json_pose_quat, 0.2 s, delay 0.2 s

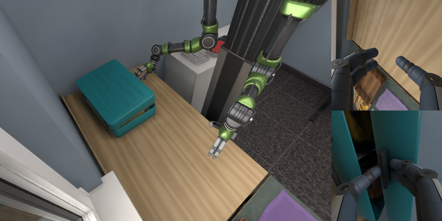R 409 -396 159, 94 6 -34, 34 2 94, 13, tips 0 -17 146, 12 13 147, -12 13 147. L 441 321 223, 58 13 -80, -75 -30 -59, 29, tips 0 24 146, 12 -23 147, -12 -23 147. Base. Camera 849 454 942, -41 -49 -77, -79 61 3
{"right": {"position": [0.409, -0.396, 0.159], "rotation": [0.393, 0.560, 0.596, 0.420], "gripper": 0.013, "thumb": [0.000, -0.017, 0.146], "index": [0.012, 0.013, 0.147], "middle": [-0.012, 0.013, 0.147]}, "left": {"position": [0.441, 0.321, 0.223], "rotation": [0.232, -0.777, 0.545, -0.212], "gripper": 0.029, "thumb": [0.000, 0.024, 0.146], "index": [0.012, -0.023, 0.147], "middle": [-0.012, -0.023, 0.147]}, "base": [0.000, 0.000, 0.000]}

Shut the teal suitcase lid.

{"right": {"position": [0.402, -0.396, 0.125], "rotation": [0.398, 0.556, 0.591, 0.429], "gripper": 0.010, "thumb": [0.000, -0.014, 0.145], "index": [0.012, 0.014, 0.147], "middle": [-0.012, 0.014, 0.147]}, "left": {"rotation": [0.232, -0.777, 0.545, -0.211], "gripper": 0.030, "index": [0.012, -0.022, 0.147]}}
